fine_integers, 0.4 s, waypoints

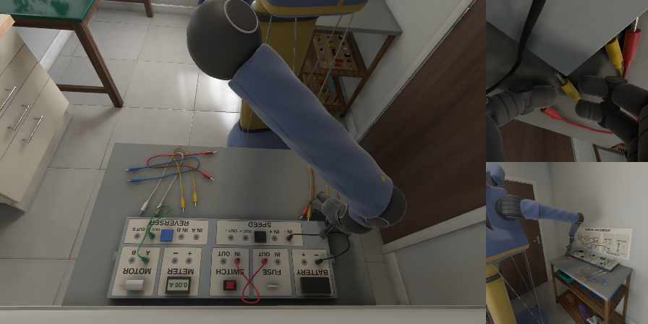R 766 -80 12, -31 22 -92, -85 -50 16, 20, tips 0 -22 158, 15 21 160, -15 21 160. Base. Camera 961 -482 793, -49 17 -86, 21 97 8
76585,-8006,1239,-26260,15455,6021,1995,0,-2178,15825,1517,2079,15978,-1517,2056,16003,0,0,0

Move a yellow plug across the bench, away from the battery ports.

76407,-7693,292,-26254,15451,6003,1994,0,-2180,15806,1517,2089,15971,-1517,2032,15953,0,-3,0
